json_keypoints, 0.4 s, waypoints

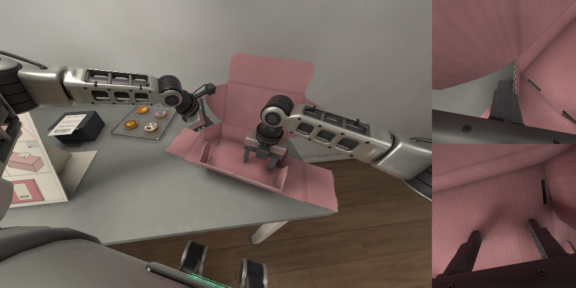R 427 -45 15, 0 0 -100, -15 -99 0, 72. L 519 149 68, 45 -36 -81, -86 -43 -29, 0. Base. Head 15 48. Camera 115 21 420, 65 17 -74, 25 -97 0
{"right": {"points": [426.4, -45.0, 134.9, 433.7, 0.2, 14.9, 420.1, -90.4, 14.9]}, "left": {"points": [464.1, 192.2, 166.1, 510.1, 144.4, 65.6, 527.2, 153.0, 71.4]}, "base": [0.0, 0.0, 0.000], "head": [0.258, 0.830]}

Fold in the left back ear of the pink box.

{"right": {"points": [426.8, -45.7, 125.9, 433.9, -0.7, 5.8, 420.1, -91.4, 6.0]}, "left": {"points": [477.3, 115.4, 149.8, 491.5, 68.9, 39.7, 508.6, 79.3, 39.3]}, "base": [0.2, 0.0, 0.000]}
